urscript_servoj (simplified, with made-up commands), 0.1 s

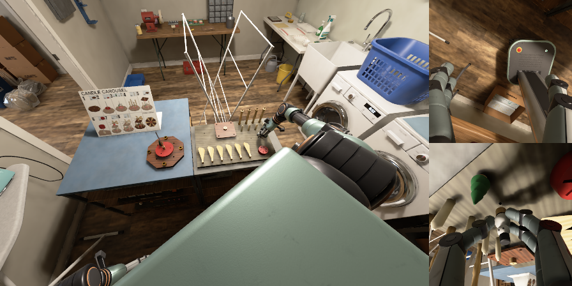R joints -3 57 54 84 -60 -162, 390 -641 868, 30 17 -94, -51 86 0, 14, tips 0 -15 145, 12 15 146, -12 16 146. L joints -35 5 138 2 -102 92, 225 255 924, 0 4 -100, -3 -100 -4, 126, tips 0 75 145, 12 -74 147, -12 -74 147. Torso joints 846. Base. Camera 108 -46 1597, 45 -35 -82, -61 -79 0
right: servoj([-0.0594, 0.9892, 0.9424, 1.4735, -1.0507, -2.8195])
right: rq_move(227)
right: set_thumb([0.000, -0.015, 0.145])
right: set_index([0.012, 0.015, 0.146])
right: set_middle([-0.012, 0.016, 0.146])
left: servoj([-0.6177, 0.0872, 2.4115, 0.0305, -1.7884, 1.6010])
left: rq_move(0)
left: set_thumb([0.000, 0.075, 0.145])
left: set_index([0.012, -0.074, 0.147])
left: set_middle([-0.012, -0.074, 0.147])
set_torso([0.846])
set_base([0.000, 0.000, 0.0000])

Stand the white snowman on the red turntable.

right: rq_move(255)
right: set_thumb([0.000, -0.010, 0.143])
right: set_index([0.012, 0.011, 0.145])
right: set_middle([-0.012, 0.011, 0.145])
set_base([0.000, 0.000, -0.0002])
